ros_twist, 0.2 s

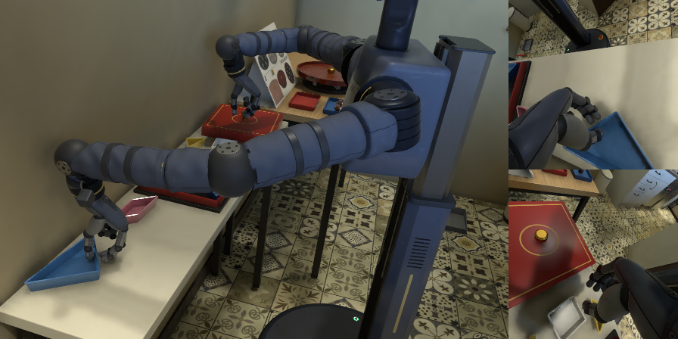R 399 -350 127, 19 8 -98, -90 -38 -20, 23, tips 15 28 124, 24 65 125, 6 66 125, -10 40 66, -22 39 60. L 626 318 32, 32 16 -93, 83 42 36, 14, tips 15 -33 124, 23 -62 125, 6 -61 125, -10 -40 66, -21 -39 60. Base. Camera 297 1106 679, 2 -89 -46, -99 -8 9

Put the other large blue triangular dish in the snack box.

right_twist: {linear: {x: 0.000, y: 0.000, z: 0.000}, angular: {x: 0.00, y: 0.00, z: 0.00}}
right_gripper: {position: 0.023}
right_thumb: {thumb_x: 0.000, thumb_y: 0.000, thumb_z: 0.000}
right_index: {index_x: 0.000, index_y: 0.000, index_z: 0.000}
right_middle: {middle_x: 0.000, middle_y: 0.000, middle_z: 0.000}
right_ring: {ring_x: 0.000, ring_y: 0.000, ring_z: 0.000}
right_little: {little_x: 0.000, little_y: 0.000, little_z: 0.000}
left_twist: {linear: {x: 0.001, y: 0.003, z: -0.032}, angular: {x: 0.00, y: 0.00, z: 0.00}}
left_gripper: {position: 0.007}
left_thumb: {thumb_x: 0.000, thumb_y: -0.013, thumb_z: 0.000}
left_index: {index_x: 0.000, index_y: 0.012, index_z: 0.000}
left_middle: {middle_x: 0.000, middle_y: 0.013, middle_z: 0.000}
left_ring: {ring_x: 0.000, ring_y: 0.000, ring_z: 0.000}
left_little: {little_x: 0.000, little_y: 0.000, little_z: 0.000}
cmd_vel: {linear: {x: 0.000, y: 0.000}, angular: {z: 0.00}}
